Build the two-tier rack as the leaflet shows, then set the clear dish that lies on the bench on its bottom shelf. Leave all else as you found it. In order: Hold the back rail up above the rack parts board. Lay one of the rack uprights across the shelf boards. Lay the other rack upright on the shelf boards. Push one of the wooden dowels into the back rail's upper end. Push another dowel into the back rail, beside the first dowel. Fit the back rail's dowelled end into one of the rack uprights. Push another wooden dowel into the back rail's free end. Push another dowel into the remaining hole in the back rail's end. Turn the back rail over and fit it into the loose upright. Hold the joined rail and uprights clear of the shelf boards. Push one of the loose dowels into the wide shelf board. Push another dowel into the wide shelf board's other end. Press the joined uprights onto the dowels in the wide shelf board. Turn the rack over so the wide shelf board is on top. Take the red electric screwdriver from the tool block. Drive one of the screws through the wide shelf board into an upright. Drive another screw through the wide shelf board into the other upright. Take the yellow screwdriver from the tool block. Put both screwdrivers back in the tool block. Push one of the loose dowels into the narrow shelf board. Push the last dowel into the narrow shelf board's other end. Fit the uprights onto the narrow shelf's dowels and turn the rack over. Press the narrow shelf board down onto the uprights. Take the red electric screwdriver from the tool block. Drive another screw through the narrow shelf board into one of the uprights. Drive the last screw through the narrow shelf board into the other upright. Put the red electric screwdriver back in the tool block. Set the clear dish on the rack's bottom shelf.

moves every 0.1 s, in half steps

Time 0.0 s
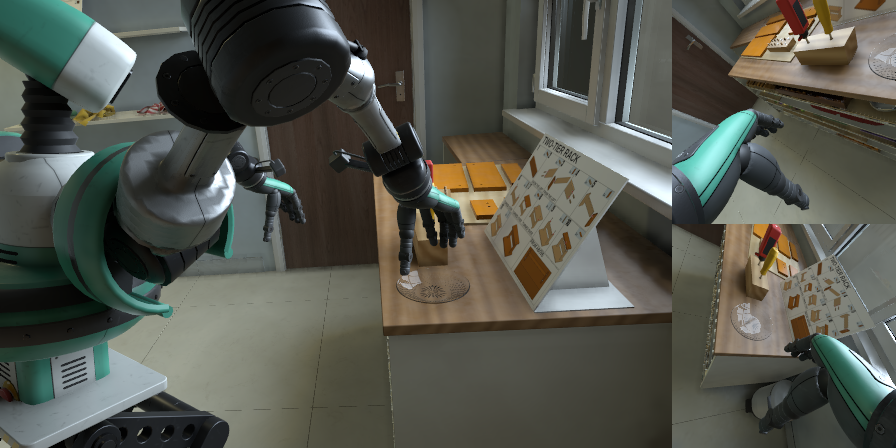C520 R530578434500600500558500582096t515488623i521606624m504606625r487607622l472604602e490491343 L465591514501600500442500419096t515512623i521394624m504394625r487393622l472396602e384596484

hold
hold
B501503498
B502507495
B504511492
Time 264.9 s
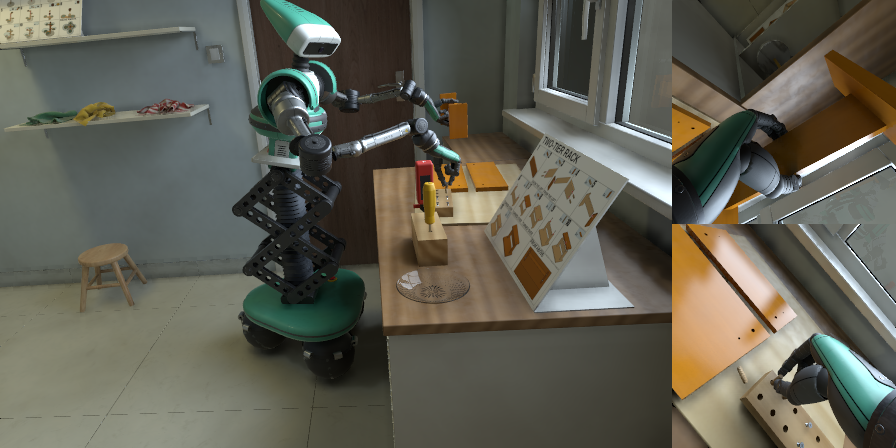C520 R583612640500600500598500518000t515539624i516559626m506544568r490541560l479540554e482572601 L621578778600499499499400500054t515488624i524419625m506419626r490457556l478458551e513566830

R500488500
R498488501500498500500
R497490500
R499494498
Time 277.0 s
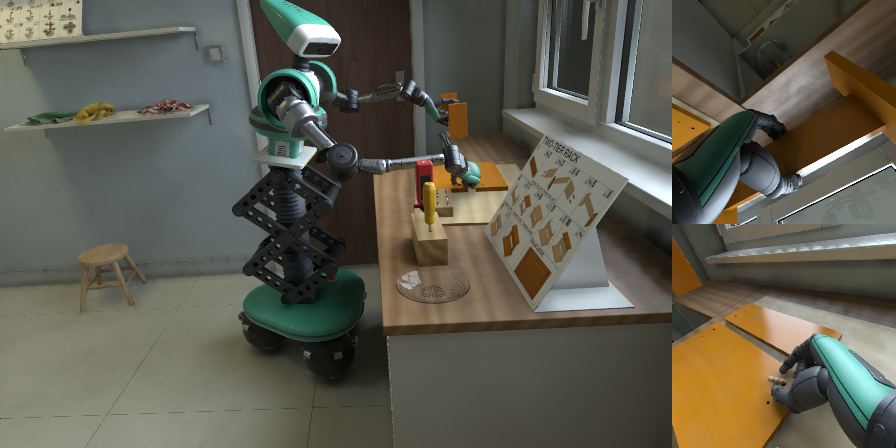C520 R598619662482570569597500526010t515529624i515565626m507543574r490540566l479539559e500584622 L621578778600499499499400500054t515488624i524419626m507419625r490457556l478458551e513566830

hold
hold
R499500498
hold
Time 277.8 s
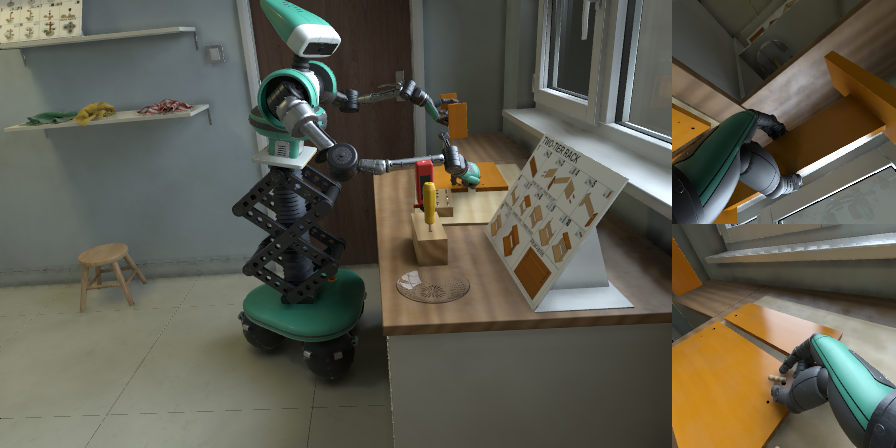C520 R598620662482570569597500526010t515529624i515565626m507543574r490540566l479539559e500584622 L621578778600499499499400500054t515488624i524419626m507419625r490457556l478458551e513566830

hold
Ri500499499
hold
R500498500
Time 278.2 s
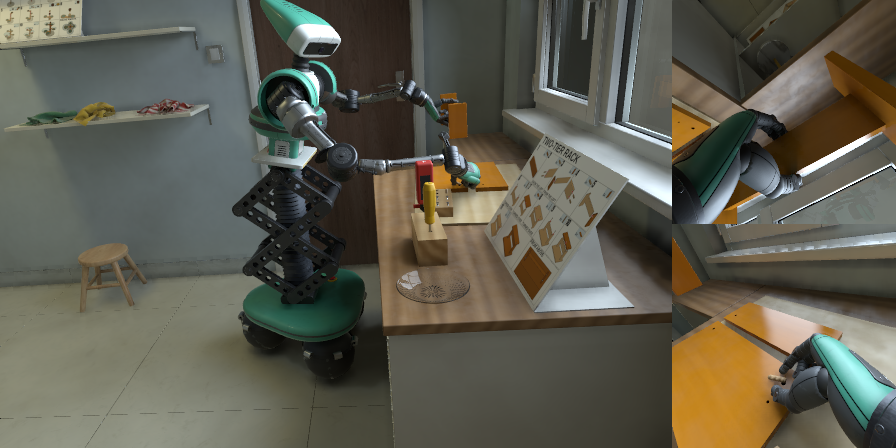C520 R598620662482570568597500526009t515530624i515564625m507543574r490540566l479539559e500584622 L621578778600499499499400500054t515488624i524419626m507419625r490457556l478458551e513566830

R500488503493500498500i500501501
R499476506489500496500
R498478504485502494500
R500488503483502495500
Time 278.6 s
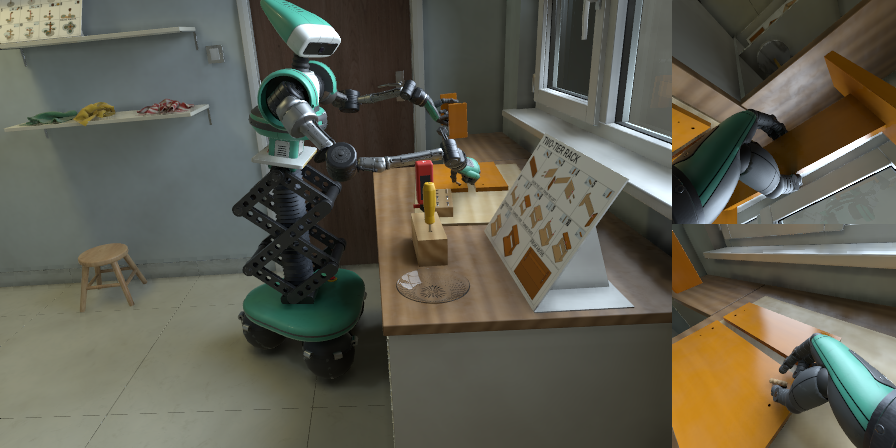C520 R598617663484576563597500525010t515530624i515565626m507543574r490540566l479539559e499583620 L621578778600499499499400500054t516488624i524419626m507419625r490457556l478458551e513566830

R499494506483500495500
R501494504486500496500
R500496503487500497500
R498496501489500496500
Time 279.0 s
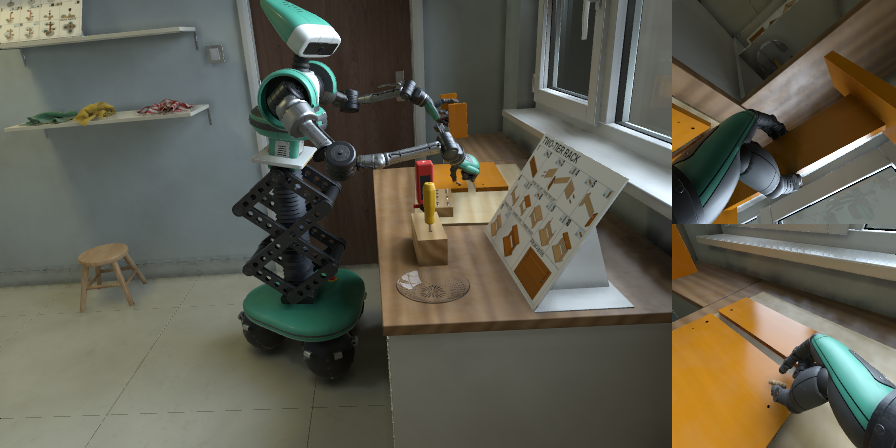C520 R598616663486582555597500525010t515530624i515565626m507543574r490540566l479539559e499582619 L621578778600499499499400500054t516488624i524419626m507419625r490457556l478458551e513566830

Lt501471494
hold
hold
Rt500499501i500502500
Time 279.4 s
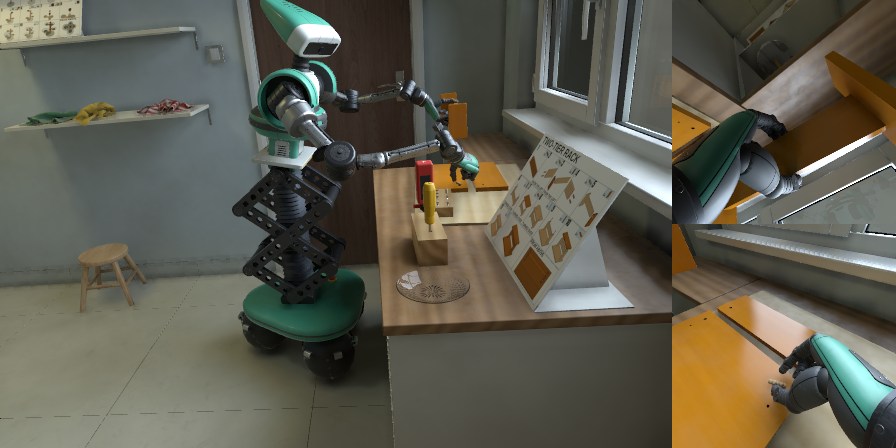C520 R598616663487584553597500525010t515530624i515565626m507543574r490540566l479539559e498582618 L621578778600499499499400500054t515488624i524419626m507419625r490457556l478458551e513566830

Rt500490502i499512502
Rt500476502i499527501
Rt500466499i500534497
Rt500469497i501527496
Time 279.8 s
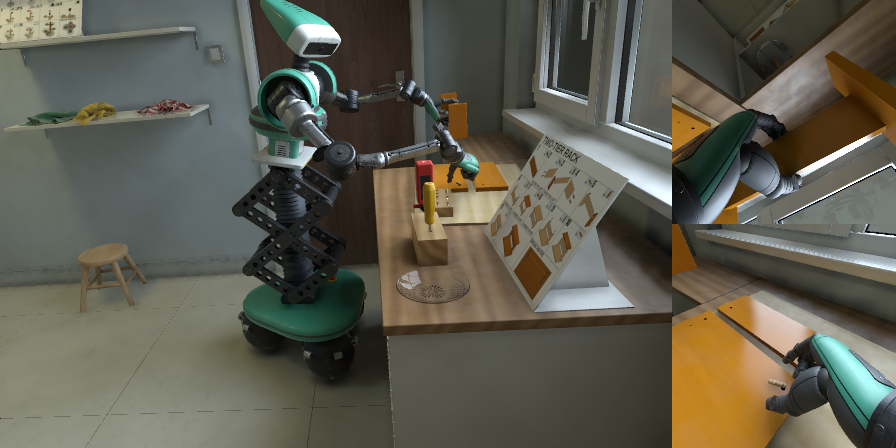C520 R598616663487584553597500525046t515507626i514591627m507543574r490540566l479539559e498582618 L621578778600499499499400500054t515488624i524419626m507419625r490457556l478458551e513566830

hold
hold
hold
hold
Rt500505501i500489502
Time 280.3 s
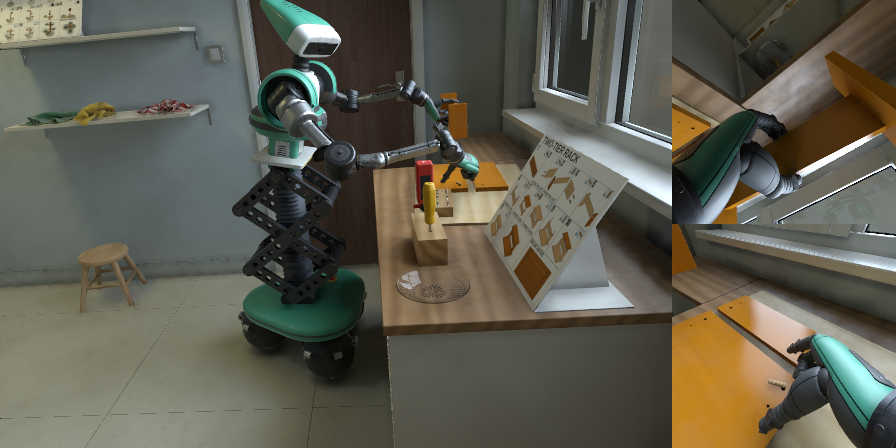C520 R598616663487584553597500525071t515488623i515605624m507543574r490540566l479539559e498582618 L621578778600499499499400500054t515488624i524419626m507419625r490457556l478458551e513566830

Rt500510501i500484501
Rt500513501i500485497
Rt500511498i500488489
Rt500511492i501488483
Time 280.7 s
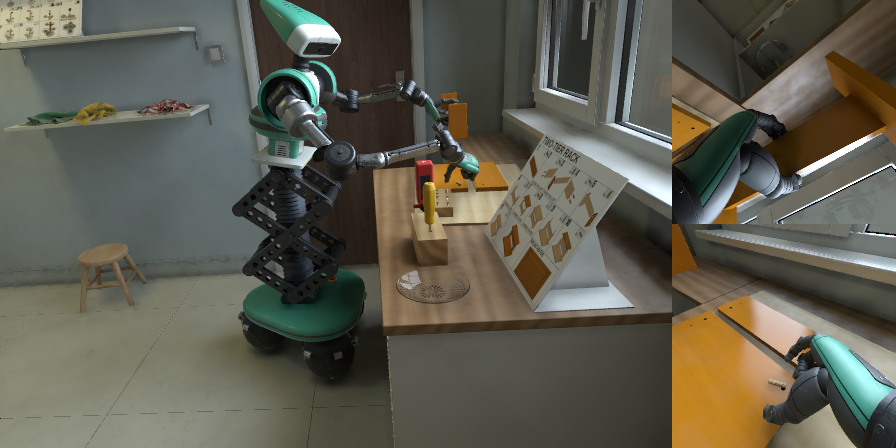C520 R598616663487584553597500525045t515504623i516583617m507543574r490540566l479539559e498582618 L621578778600499499499400500054t515488624i524419626m507419625r490457556l478458551e513566830

Rt500513484i500490487
Rt501510485i501490494
Rt501510490i501490499
Rt501511496i501489500
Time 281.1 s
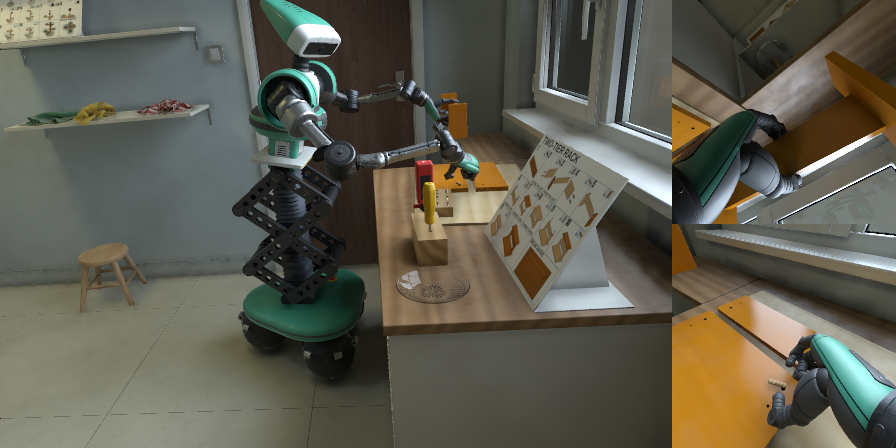C520 R598616663487584553597500525023t517518607i517569608m507543574r490540566l479539559e498582618 L621578778600499499499400500054t515488624i524419626m507419625r490457556l478458551e513566830

Rt501510499i501495500
Rt501509500i501497500
Rt500501500i501497499
Rt500506497i502487495m500500497r500500498l500500498
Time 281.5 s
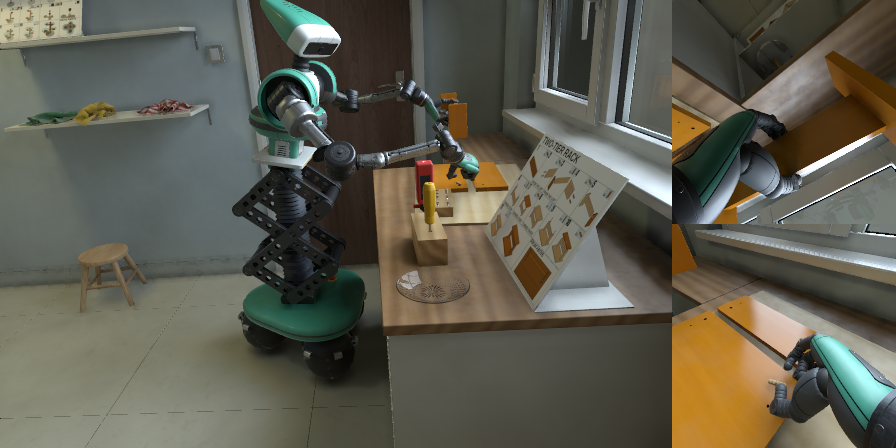C520 R598616663487584553597500525011t517527607i518563607m507543574r490540566l479539559e498582618 L621578778600499499499400500054t515488624i524419626m507419625r490457556l478458551e513566830

Rt500499500i499500500m499500500r500499500l500500501
Rt500501500i499502501m500500501r500500501l500500501
Rt500500501i499506502r500500501
hold
